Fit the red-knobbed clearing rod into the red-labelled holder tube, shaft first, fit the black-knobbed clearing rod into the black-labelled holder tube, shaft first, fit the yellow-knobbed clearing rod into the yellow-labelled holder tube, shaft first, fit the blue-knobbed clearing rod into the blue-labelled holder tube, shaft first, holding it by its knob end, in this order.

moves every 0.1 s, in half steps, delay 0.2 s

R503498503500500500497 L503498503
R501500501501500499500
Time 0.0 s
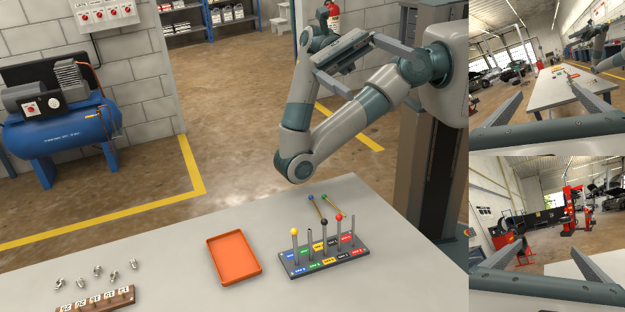C530 R559561419526507404409536478128e521638474 L687593398404507473474516595128e792652454

R499504501506502495495
R496508498513504488500
R492514497521508481492
R489520494530512471500
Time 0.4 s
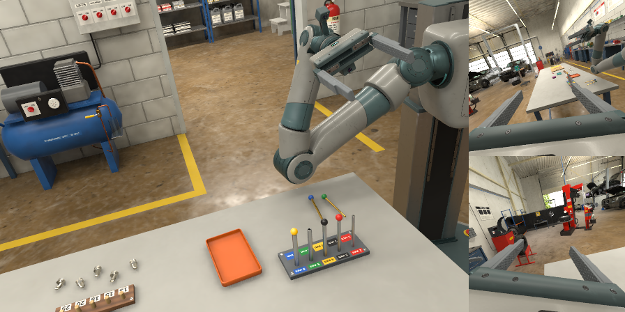C530 R559562418526509404410539480120e520637475 L687593398404507473474515595128e792652454

R486528493539518463490e461452553
R484534490545524455500e458440561
R481538493551530449489
R479540492551534447500
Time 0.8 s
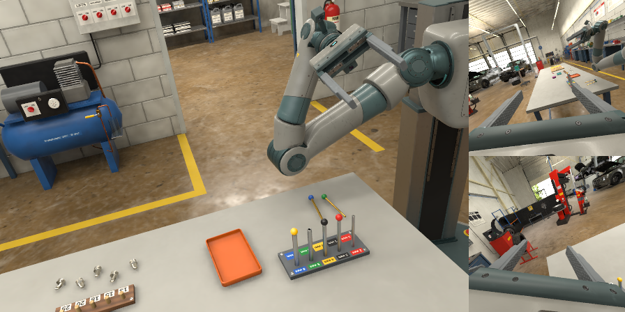C530 R556567416520525405419559498102e515630482 L687593398404507473474515595128e792652454

R479542492550540445490
R478542490547544445500
R478542493546550446490
R479542494544552447500
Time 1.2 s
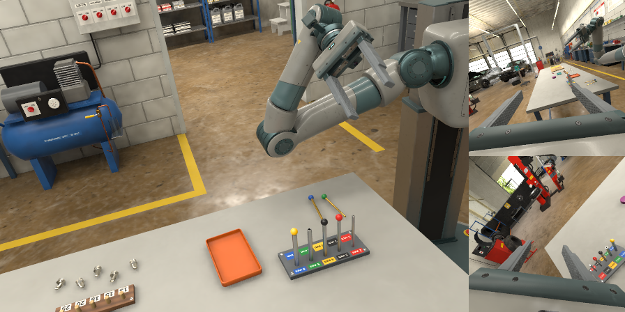C530 R552574414512547412445577533081e510618488 L687593398404507473474515595128e792652454

R479540494541556450489
R479540494539560450500
R480542496536562453490
R480542496533564455500
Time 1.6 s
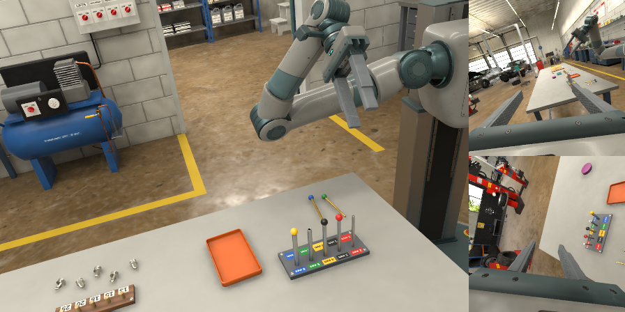C530 R548582413503565424486575564060e507607492 L687593398404507473474515595128e792652454

R480542496530568458489
R480540496528570459500
R483540496524572460489
R483540496521574463500
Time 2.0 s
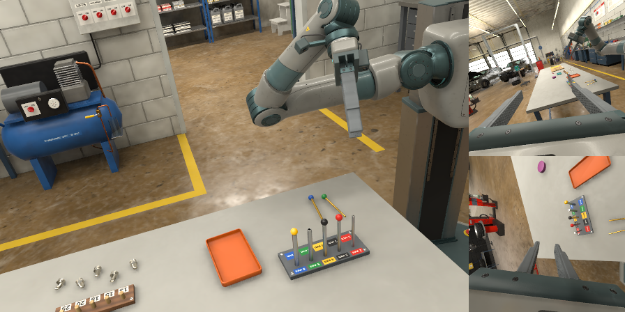C530 R545589412495579438531560574039e506597495 L687593398404507473474515595128e792652454

R483542496519576464497
R485542498516578467500
R485542498515580468500
R485540498512580471500
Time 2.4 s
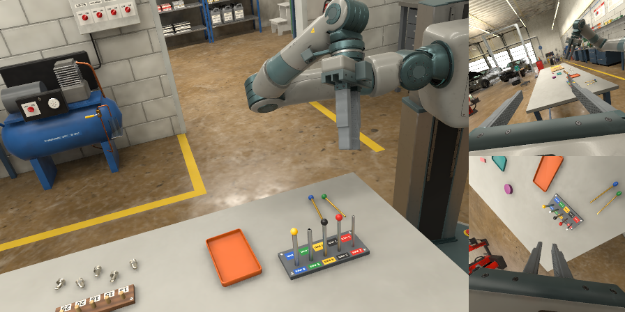C530 R541597410489587452572540556025e506587496 L687593398404507473474515595128e792652454

R485540498507580472500
R487542498504582475500
R487542498503582476500
R489542499500582479500
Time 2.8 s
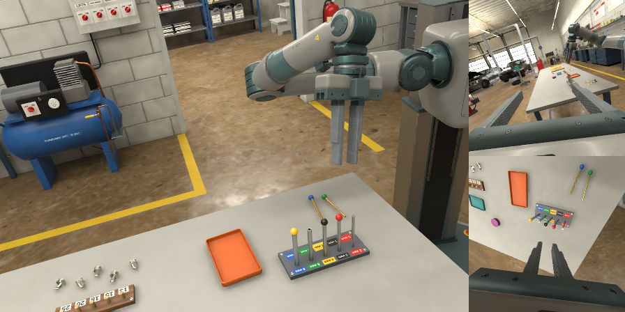C530 R539604409484592464596523517025e506580496 L687593398404507473474515595128e792652454

R490542498497582479500e504488489
R492542497494580478500
R492540497493576480500
R493538498491564484500
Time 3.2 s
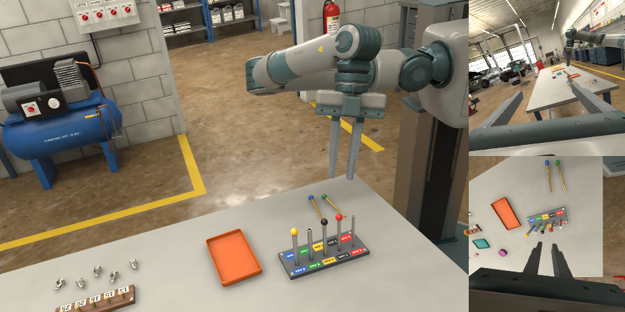C530 R537612409481594472595511470025e507578495 L687593398404507473474515595128e792652454

R494538500492552488500
R496536498493534493500
R499532499496518496500
R499522499
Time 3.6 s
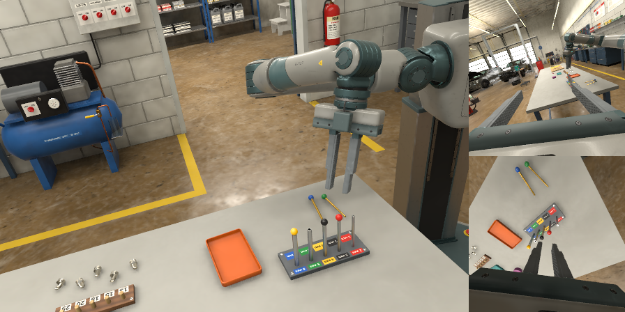C530 R535619408480595475580501440025e506580494 L687593398404507473474515595128e792652454

hold
hold
hold
hold
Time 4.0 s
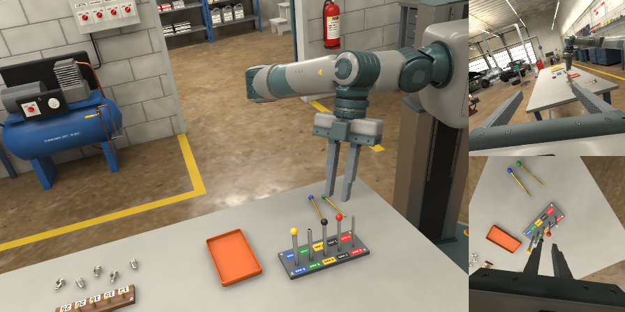C530 R535622407480595475579500438025e506583494 L687593398404507473474515595128e792652454

hold
hold
R502496506
R502494506
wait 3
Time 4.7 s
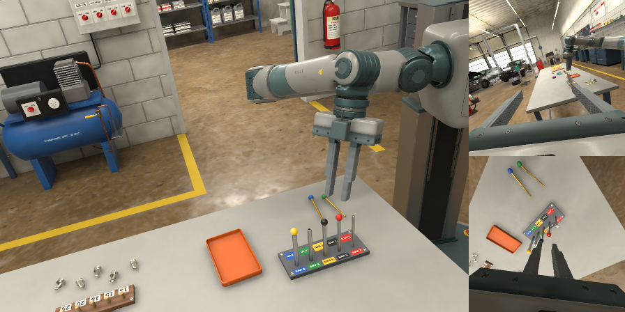C530 R535622408480595475579500438025e506583494 L687593398404507473474515595128e792652454

R503506500
R504516499
R503534497
R503550497
R503562500
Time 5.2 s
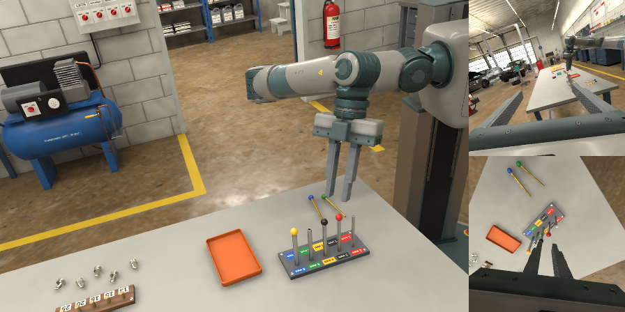C530 R535624407480595475579500438025e506584494 L687593398404507473474515595128e792652454

R503566500
R503558503
R503546503
R501526504
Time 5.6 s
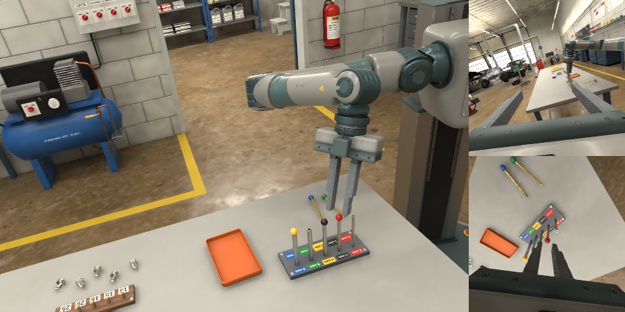C530 R535634407480595475579500438025e506591494 L687593398404507473474515595128e792652454

hold
hold
hold
R501496501500502500486
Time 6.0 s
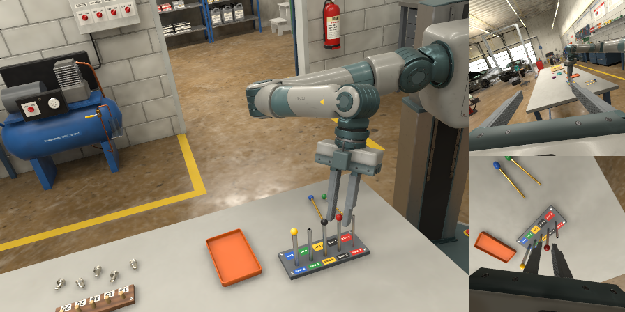C530 R535639407480595475579500438025e506594495 L687593398404507473474515595128e792652454

hold
hold
R503498503
R501498504500500500500
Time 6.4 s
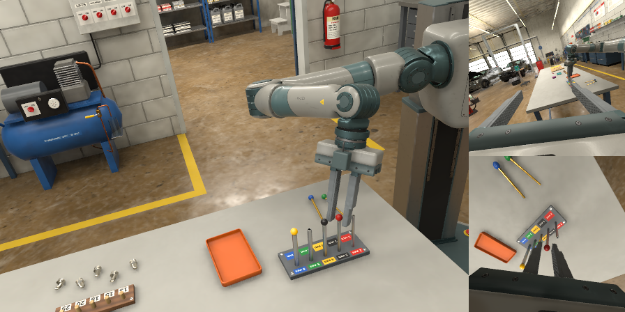C530 R535639407480595475578500438025e506594494 L687593398404507473474515595128e792652454

hold
R503496503
R500488503
R500474503500500500495
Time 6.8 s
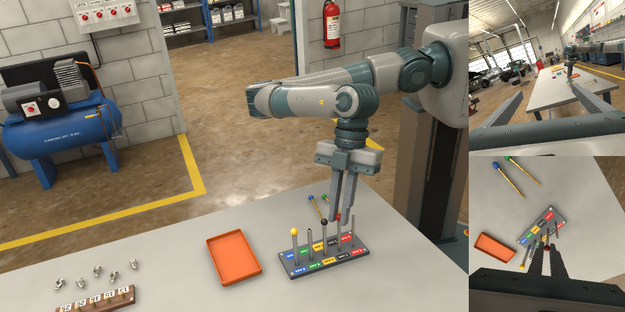C530 R535639407480595475578500438015e506594494 L687593398404507473474515595128e792652454

R500454503
R501434501
R503418503
R503410503
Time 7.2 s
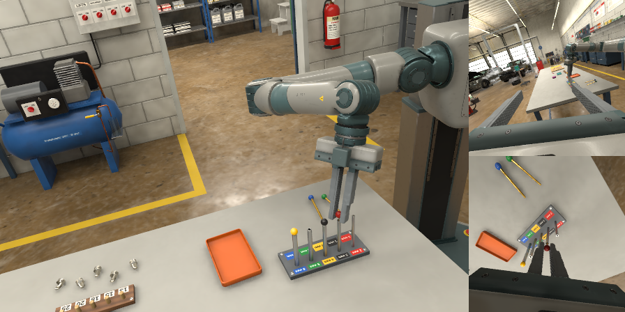C530 R535634407480595475578500438015e506589494 L687593398404507473474515595128e792652454

R501410504
R503414503e509436498
R514428507e510442496
R526446509
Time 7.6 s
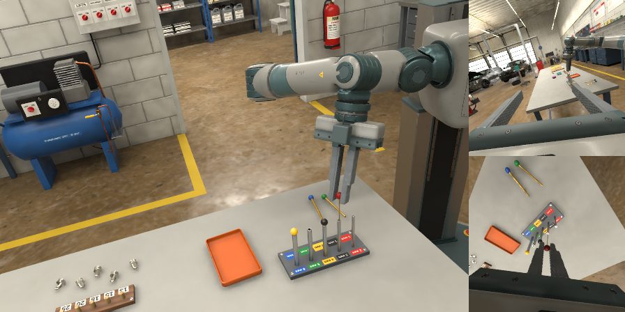C530 R535620407480595475578500438015e507578494 L687593398404507473474515595128e792652454

R539468514
R546486516
R539498514
R528504510
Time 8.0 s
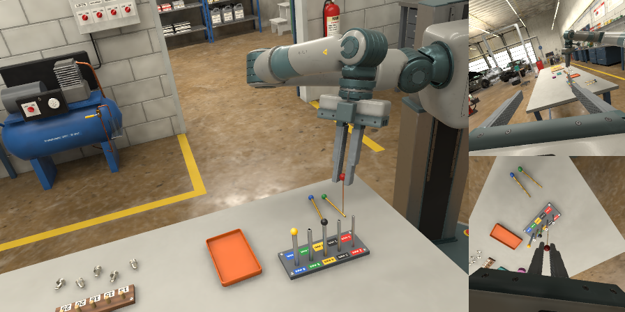C530 R539612408480595475578500438015e508570494 L687593398404507473474515595128e792652454

hold
hold
hold
R503498503
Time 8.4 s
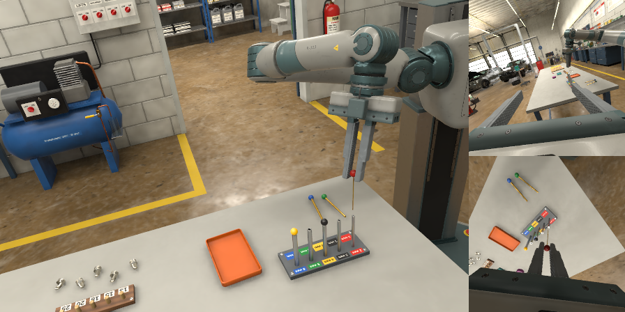C530 R544612409480595475578500438015e509568493 L687593398404507473474515595128e792652454

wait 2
R503500503
R503502503
R503506503
R501508501
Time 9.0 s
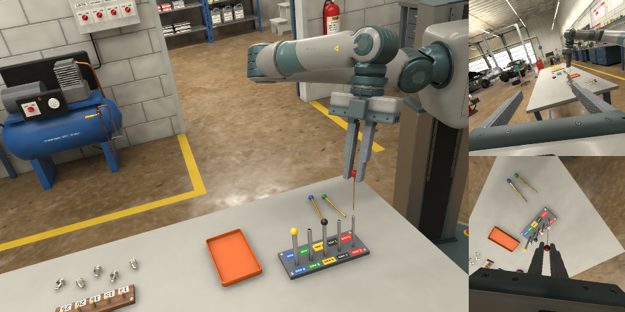C530 R544613409480595475578500438015e509568493 L687593398404507473474515595128e792652454

R501508501
R501508501
R503506503
R503506503
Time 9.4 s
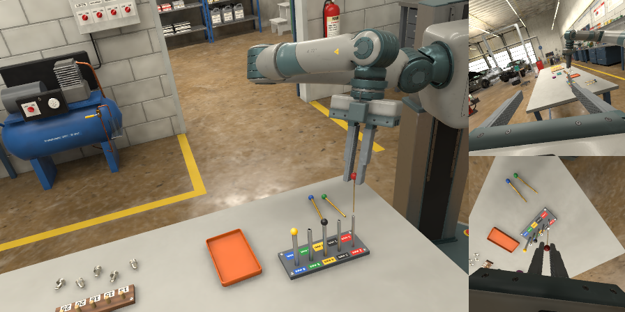C530 R544615409480595475578500438015e509570493 L687593398404507473474515595128e792652454

R503506503
R501508501
R501510501
R503510503
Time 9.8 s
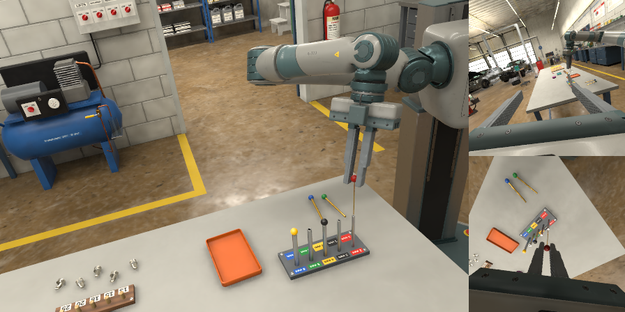C530 R544616409480595475578500438015e508571493 L687593398404507473474515595128e792652454

R503508503
hold
hold
hold
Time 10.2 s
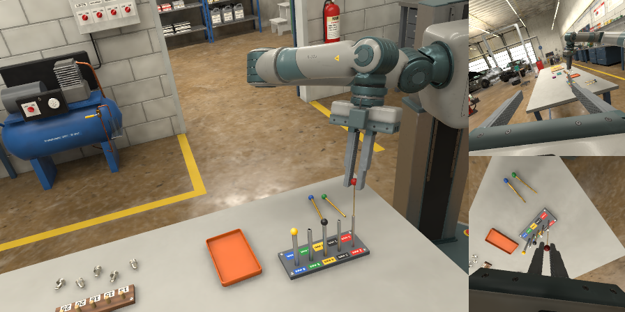C530 R544618409480595475578500438015e508572493 L687593398404507473474515595128e792652454

R500508503
R500522503
R501542501
R501560501
R503570503
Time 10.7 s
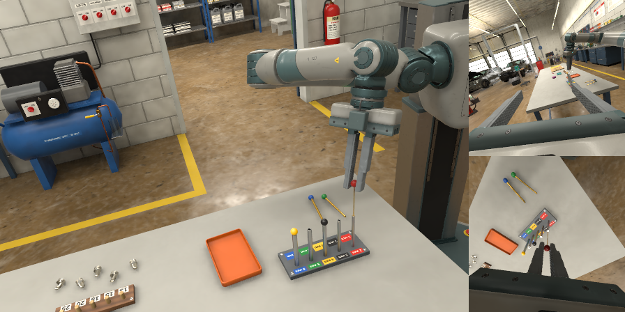C530 R544620409480595475578500438015e508574493 L687593398404507473474515595128e792652454

R503574503
R503564503
R500552503
R503534503
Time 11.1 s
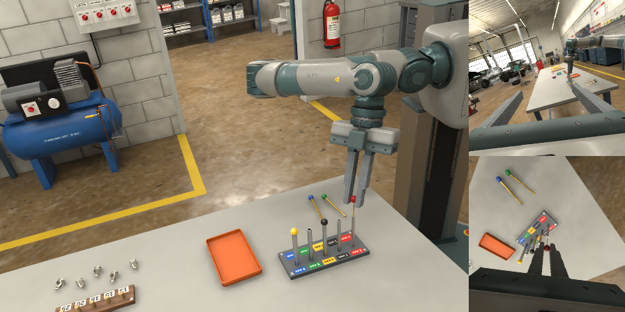C530 R544632409480595475578500438015e507582493 L687593398404507473474515595128e792652454

R503520503
hold
hold
hold
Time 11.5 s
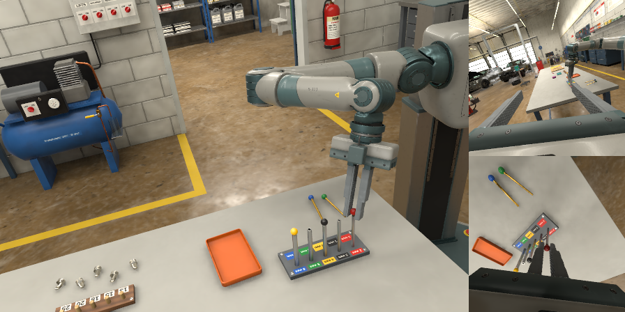C530 R544639409480595475578500438015e506585493 L687593398404507473474516595128e792652454

hold
R500498503500500500510
hold
hold
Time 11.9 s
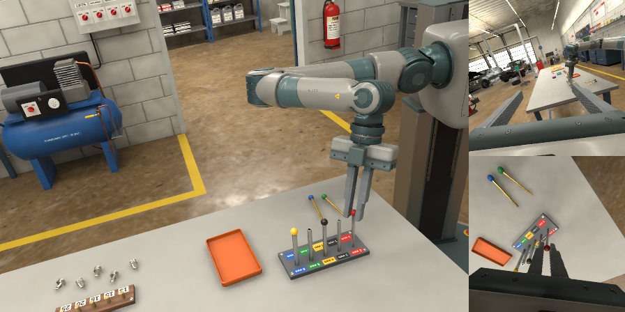C530 R544639409480595475578500438025e506585493 L687593398404507473474515595128e792652454

hold
R503492503
R503484503
R501470501
R501458501
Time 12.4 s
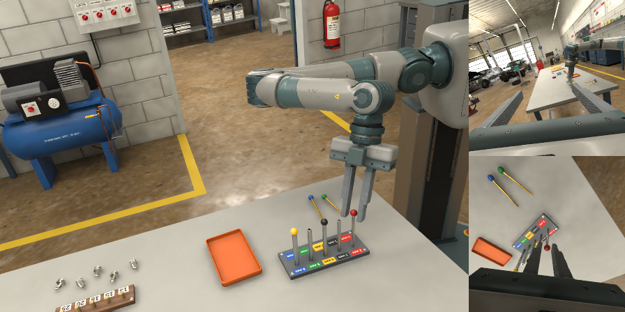C530 R544639409480595475578500438025e506584493 L687593398404507473474515595128e792652454

R492452499
R475454496
R447466488499500501500
R419482481
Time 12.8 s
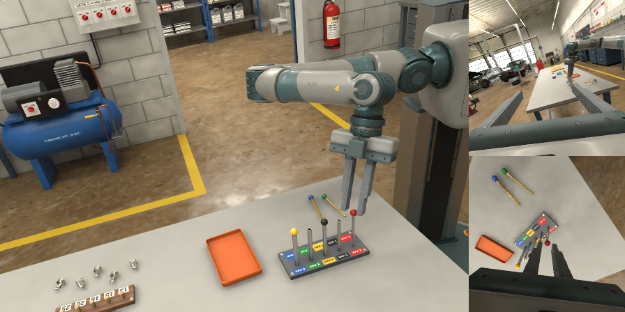C530 R543632409480595475578500438025e506582493 L687593398404507473474515595128e792652454

R415500479
R429514483499500501500
R454528490497500503500
R479540497
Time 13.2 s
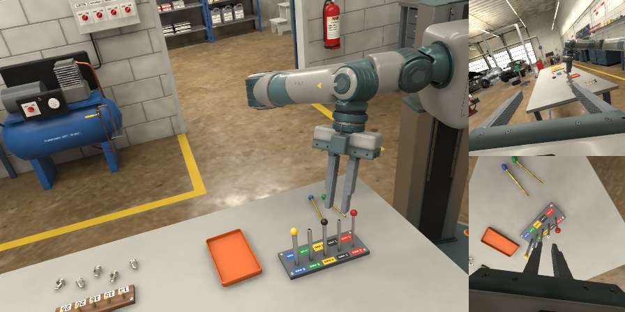C530 R531630405481595475578499438025e506592494 L687593398404507473474515595128e792652454

R493542501e500532506
R500538503e501516501
R503524503
R503512503
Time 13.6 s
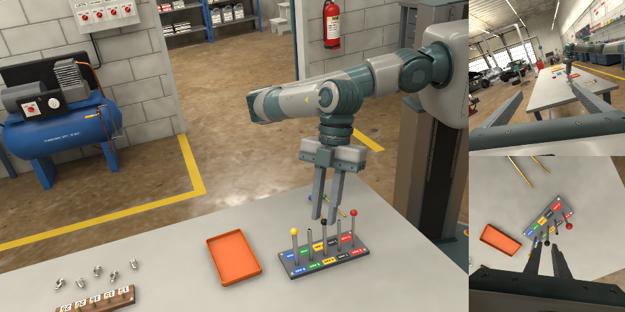C530 R526637404480594474578499438025e506600495 L687593398404507473474515595128e792652454

hold
hold
hold
hold
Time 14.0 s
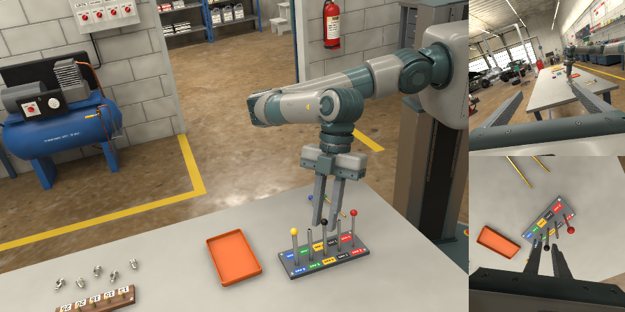C530 R527639404480594474578500438025e506602495 L687593398404507473474515595128e792652454

R501496501500500500486
hold
hold
hold
R503492503
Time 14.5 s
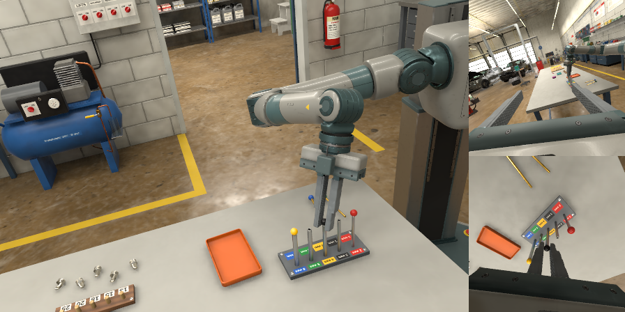C530 R526639404480594474578500438015e506601495 L687593398404507473474515595128e792652454

R501482504
R501464504
R501444504
R503426503
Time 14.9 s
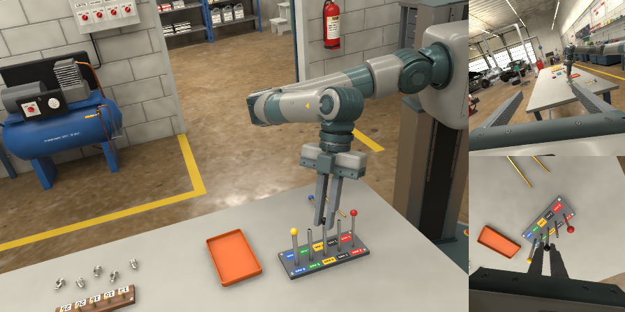C530 R526637404480594474578500438015e506600495 L687593398404507473474515595128e792652454

R501414501
R501408501
R501410501
R507420505
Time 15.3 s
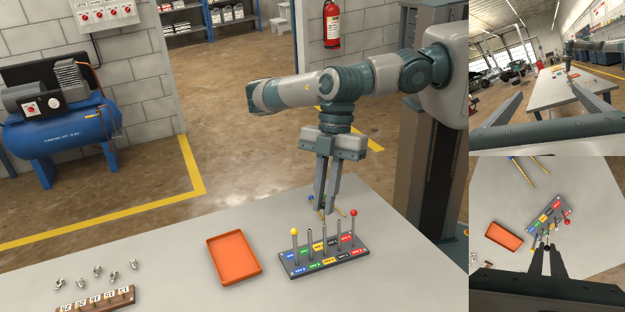C530 R526624404480594474578500438015e506589494 L687593398404507473474515595128e792652454

R518436508
R532458512
R544478514
R544492514
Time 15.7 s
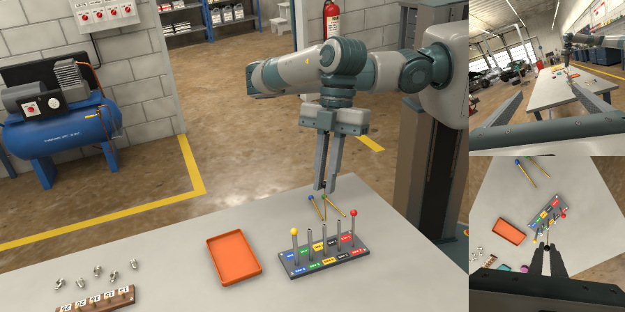C530 R529613405479594474578500438015e507578494 L687593398404507473474515595128e792652454

R535500512
R521502508
R511502506
hold
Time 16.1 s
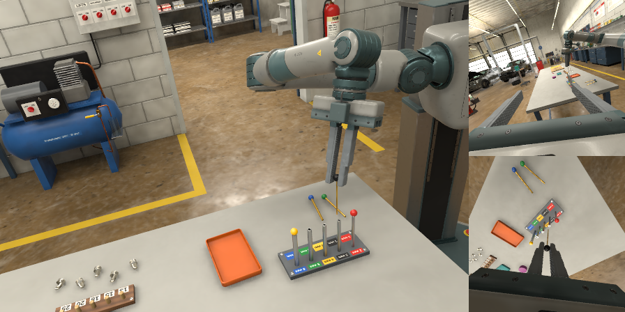C530 R535612407479594474578500438015e507575494 L687593398404507473474515595128e792652454

hold
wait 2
R501500501
R501504501
R503508503
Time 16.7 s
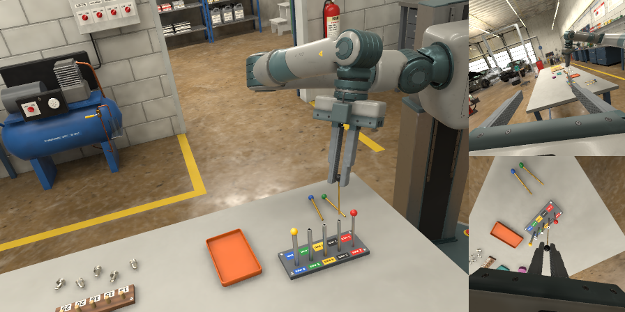C530 R535613407480594474578500438015e507575494 L687593398404507473474515595128e792652454

R503508503
R503508503
R501506501
R501508501
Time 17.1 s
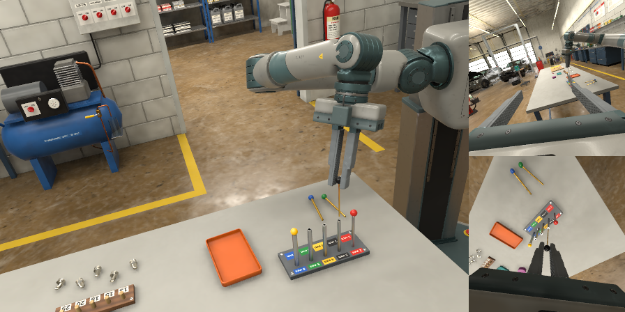C530 R535614407480594474578500438015e507576494 L687593398404507473474515595128e792652454

R500508503
R501508504
R501508504
R503508503
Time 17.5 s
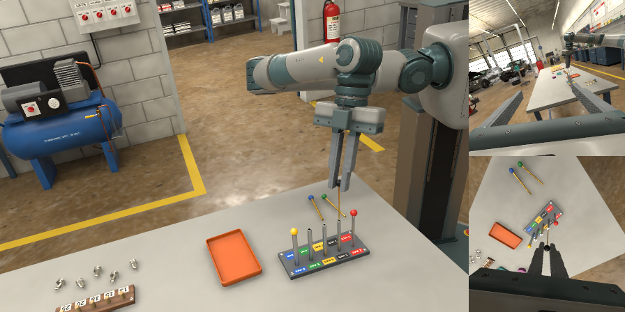C530 R535616407480594474578500438015e507578494 L687593398404507473474515595128e792652454

R503508503
R503506503
hold
hold
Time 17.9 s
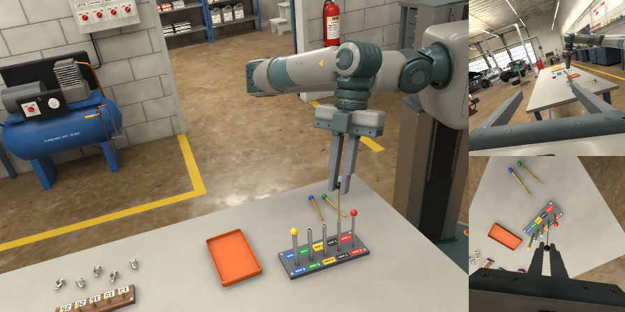C530 R535618407480594474578500438015e507579494 L687593398404507473474515595128e792652454

hold
R501508501
R501520501
R501542501
R501558501
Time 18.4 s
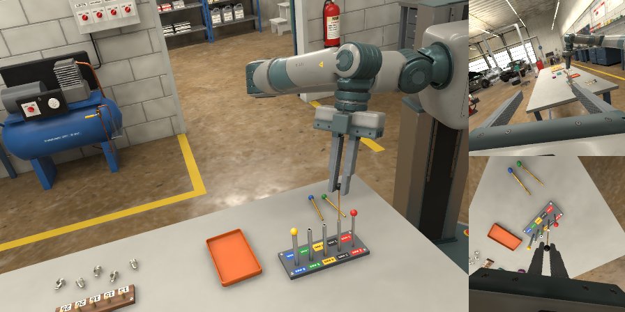C530 R535619407480594474578500438015e507580494 L687593398404507473474515595128e792652454

R501572501
R500574503
R503566503
R503552503
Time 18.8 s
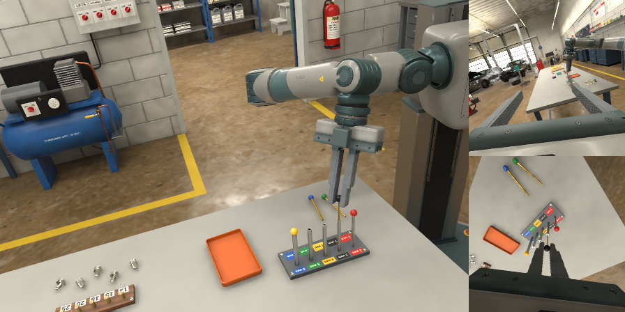C530 R535629407480594474578500438015e506589494 L687593398404507473474515595128e792652454

R503534503
R501520504
hold
hold
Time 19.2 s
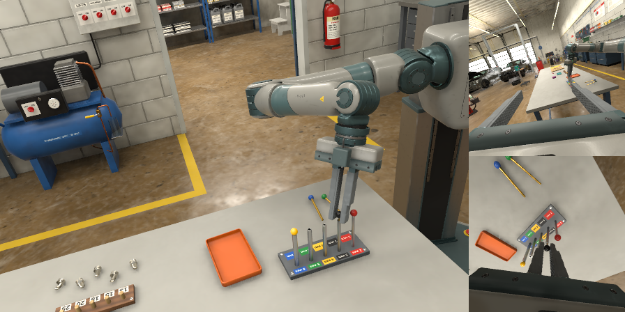C530 R535638407480594474578500438015e506596495 L687593398404507473474515595128e792652454

hold
hold
R503496503500500500510
hold
